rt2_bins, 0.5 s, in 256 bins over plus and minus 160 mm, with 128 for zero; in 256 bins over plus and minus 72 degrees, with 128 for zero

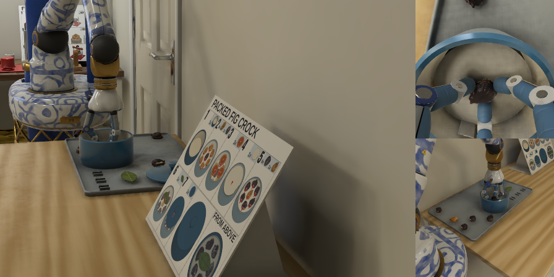R 544 105 857, 0 0 -100, 13 99 0, 25, tips 0 -21 147, 18 10 147, -17 10 147. Base. Camera 2337 -142 1341, -93 27 -25, 28 96 1

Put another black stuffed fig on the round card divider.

0 128 128 128 128 128 128 197 128 124 128 131 130 129 124 131 129 128 128 128
